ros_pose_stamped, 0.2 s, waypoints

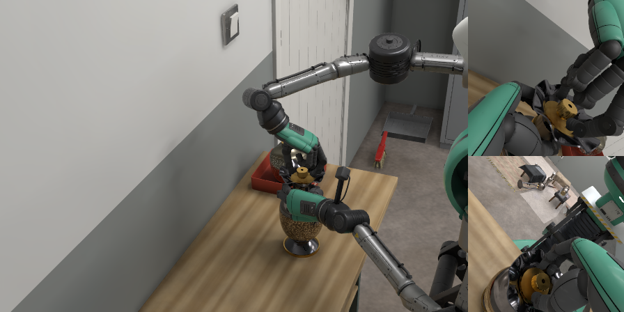R 473 -49 241, -1 2 -100, -95 -30 1, 35, tips 15 21 125, 24 71 125, 6 72 125, -10 41 66, -21 39 60. L 475 -45 189, 34 -89 -31, -94 -35 -2, 39, tips 14 -19 124, 23 -71 125, 7 -74 125, -10 -43 56, -22 -42 51. Base. Camera 37 1178 1094, 38 -76 -53, -90 -42 -5
right_pose: {position: {x: 0.4732, y: -0.0490, z: 0.2407}, orientation: {x: -0.807, y: 0.590, z: 0.011, w: 0.004}}
right_gripper: {position: 0.0353}
right_thumb: {thumb_x: 0.0153, thumb_y: 0.0213, thumb_z: 0.1247}
right_index: {index_x: 0.0238, index_y: 0.0714, index_z: 0.1250}
right_middle: {middle_x: 0.0058, middle_y: 0.0719, middle_z: 0.1252}
right_ring: {ring_x: -0.0097, ring_y: 0.0405, ring_z: 0.0661}
right_little: {little_x: -0.0211, little_y: 0.0394, little_z: 0.0597}
left_pose: {position: {x: 0.4750, y: -0.0448, z: 0.1889}, orientation: {x: 0.662, y: -0.465, z: 0.487, w: 0.330}}
left_gripper: {position: 0.0388}
left_thumb: {thumb_x: 0.0145, thumb_y: -0.0188, thumb_z: 0.1243}
left_index: {index_x: 0.0233, index_y: -0.0714, index_z: 0.1249}
left_middle: {middle_x: 0.0066, middle_y: -0.0739, middle_z: 0.1249}
left_ring: {ring_x: -0.0103, ring_y: -0.0433, ring_z: 0.0559}
left_little: {little_x: -0.0221, little_y: -0.0419, little_z: 0.0506}
base: {forward: 0.0000, left: 0.0000, turn_left: 0.000}

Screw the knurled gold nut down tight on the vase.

right_pose: {position: {x: 0.4735, y: -0.0482, z: 0.2345}, orientation: {x: -0.804, y: 0.595, z: 0.009, w: 0.004}}
right_gripper: {position: 0.0172}
right_thumb: {thumb_x: 0.0153, thumb_y: 0.0326, thumb_z: 0.1242}
right_index: {index_x: 0.0238, index_y: 0.0618, index_z: 0.1250}
right_middle: {middle_x: 0.0064, middle_y: 0.0612, middle_z: 0.1252}
right_little: {little_x: -0.0209, little_y: 0.0395, little_z: 0.0598}
left_pose: {position: {x: 0.4748, y: -0.0447, z: 0.1831}, orientation: {x: 0.663, y: -0.467, z: 0.481, w: 0.334}}
left_gripper: {position: 0.0245}
left_thumb: {thumb_x: 0.0135, thumb_y: -0.0479, thumb_z: 0.1163}
left_index: {index_x: 0.0225, index_y: -0.0583, index_z: 0.1215}
left_middle: {middle_x: 0.0065, middle_y: -0.0593, middle_z: 0.1211}
left_ring: {ring_x: -0.0107, ring_y: -0.0428, ring_z: 0.0557}
left_little: {little_x: -0.0214, little_y: -0.0411, little_z: 0.0513}
base: {forward: -0.0001, left: -0.0002, turn_left: 0.000}
